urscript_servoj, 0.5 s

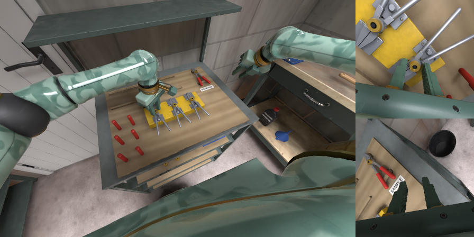R joints 112 86 -109 105 97 -64 77, 516 -477 124, 50 4 -86, -51 -79 -33, 29. L joints 91 2 -89 78 116 -108 -30, 488 -50 73, 0 0 -100, -63 78 0, 29. Torso joints 279. Base. Camera 156 -26 482, 52 -20 -83, -36 -93 0
servoj([1.9567, 1.5014, -1.9022, 1.8394, 1.6915, -1.1104, 1.3464]) # right
rq_move(188) # right
servoj([1.5941, 0.0324, -1.5570, 1.3596, 2.0270, -1.8824, -0.5307]) # left
rq_move(188) # left
set_torso([0.279])
set_base([0.000, 0.000, 0.0000])

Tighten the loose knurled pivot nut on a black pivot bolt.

servoj([1.7032, 0.0261, -1.7046, 1.3618, 2.0831, -1.7190, 0.4607]) # left
